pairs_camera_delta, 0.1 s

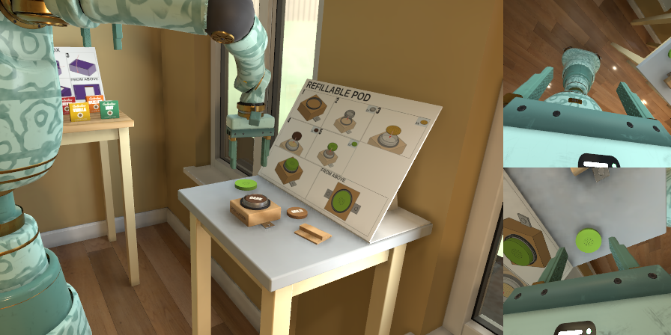R -7 -13 1010, -4 94 33, -94 7 -33, 72. L -404 -334 1071, -3 94 34, 86 20 -47, 110. Base. Camera 403, 3 -94 -34

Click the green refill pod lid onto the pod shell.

R: position x=-2 y=+15 z=+20 rotation rx=+0.2 ry=+0.0 rz=-0.1 | L: position x=+0 y=+0 z=+0 | base forward=+0 left=+0 turn_left=+0.0
